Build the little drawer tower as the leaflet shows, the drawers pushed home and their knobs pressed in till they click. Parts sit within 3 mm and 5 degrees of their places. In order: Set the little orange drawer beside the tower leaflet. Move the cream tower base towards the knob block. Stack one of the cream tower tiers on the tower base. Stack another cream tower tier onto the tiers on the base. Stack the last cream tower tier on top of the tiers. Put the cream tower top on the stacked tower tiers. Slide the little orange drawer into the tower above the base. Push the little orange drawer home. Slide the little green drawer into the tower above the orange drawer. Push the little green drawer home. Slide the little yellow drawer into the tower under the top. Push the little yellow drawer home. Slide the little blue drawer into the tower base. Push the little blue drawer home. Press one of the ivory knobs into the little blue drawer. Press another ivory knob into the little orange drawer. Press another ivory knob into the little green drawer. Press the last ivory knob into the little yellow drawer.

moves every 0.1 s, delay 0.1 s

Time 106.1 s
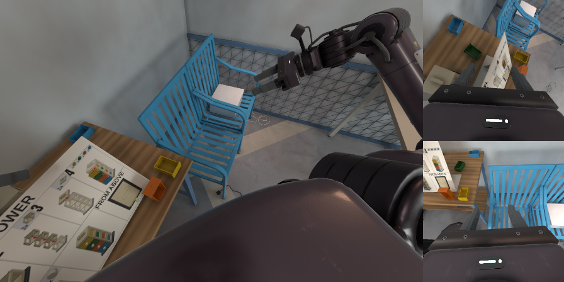C556 R540583363423561520525501597062e618565286 L394581286512576564599488496078e388549167

B496485475
B498493488
hold
hold
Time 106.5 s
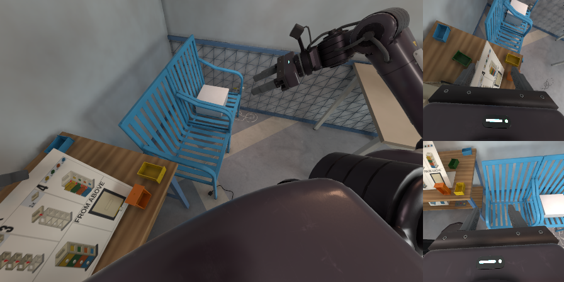C556 R540582363424561520525500597062e621565285 L394581286512576564599488496078e388550170

hold
hold
hold
hold
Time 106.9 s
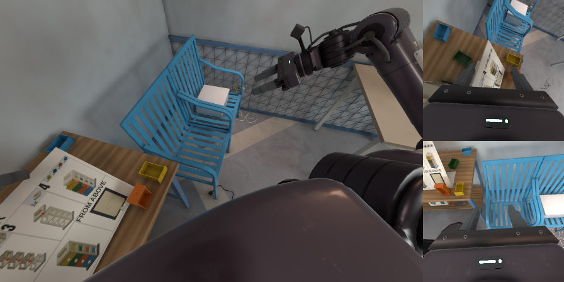C556 R540582363424562520525500597062e622565285 L395581286513576564599487496078e389549170

hold
hold
R494501496497503501526 L495502505498497500500
R488504493492507501500 L489504512496493500500
